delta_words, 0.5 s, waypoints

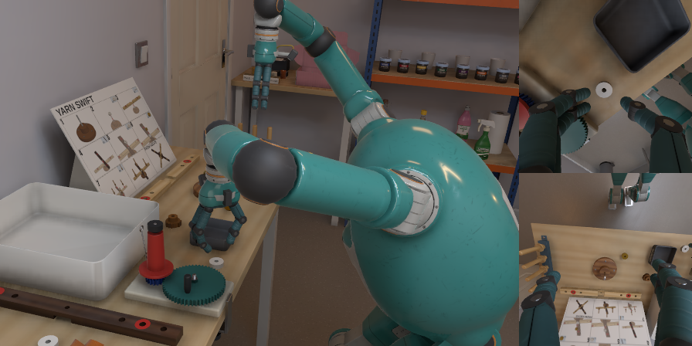R 27 322 1315, 0 100 0, -12 0 -99, 126, tips 0 -75 146, 12 74 147, -12 74 147. L -58 557 961, 0 100 -1, 86 1 51, 42, tips 0 30 145, 12 -29 146, -12 -29 146. Base. Camera 617, 2 38 93, 100 -6 0

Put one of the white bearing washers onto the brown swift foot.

R right 0 L down 45 near 1 tipaway 0 open 1t500500500i500500500m500500500
